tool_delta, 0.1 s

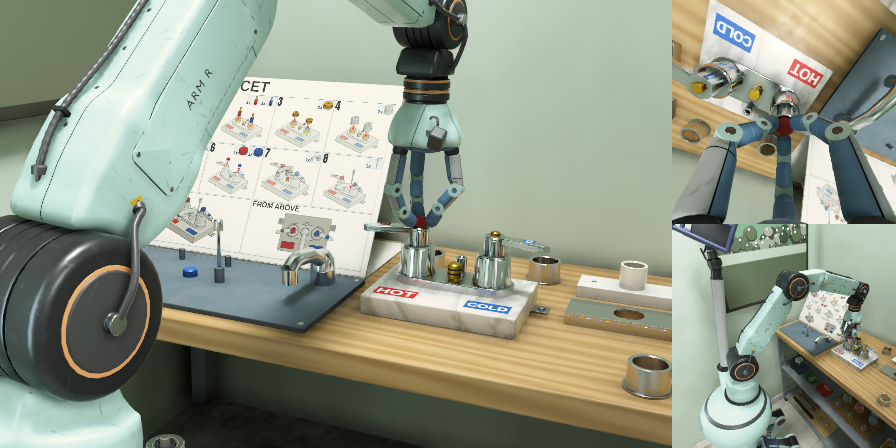R 116 276 1061, -1 100 -1, -90 0 44, 16, tips 0 -15 147, 14 8 146, -14 8 146. Base. Camera 387, 0 26 96, 100 -1 0

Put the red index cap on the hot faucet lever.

R500501500500500500485t500504498i495497498m504498498 B500500500
